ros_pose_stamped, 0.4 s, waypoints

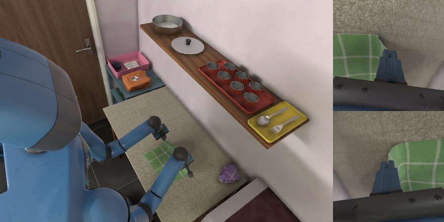R 559 -44 99, 34 1 -94, -94 -1 -34, 2. L 546 188 99, 34 0 -94, 94 1 34, 2. Base. Camera 122 -367 1147, 40 53 -75, 84 -54 7
right_pose: {position: {x: 0.5586, y: -0.0444, z: 0.0991}, orientation: {x: -0.700, y: 0.693, z: -0.120, w: 0.124}}
right_gripper: {position: 0.0020}
left_pose: {position: {x: 0.5456, y: 0.1882, z: 0.0985}, orientation: {x: 0.692, y: 0.701, z: 0.121, w: 0.121}}
left_gripper: {position: 0.0021}
base: {forward: 0.0000, left: 0.0000, turn_left: 0.000}

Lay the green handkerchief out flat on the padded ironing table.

right_pose: {position: {x: 0.4547, y: -0.0482, z: 0.0662}, orientation: {x: -0.668, y: 0.662, z: -0.240, w: 0.242}}
right_gripper: {position: 0.0000}
left_pose: {position: {x: 0.4422, y: 0.1833, z: 0.0663}, orientation: {x: 0.662, y: 0.669, z: 0.238, w: 0.239}}
left_gripper: {position: 0.0000}
base: {forward: -0.0001, left: 0.0000, turn_left: 0.000}
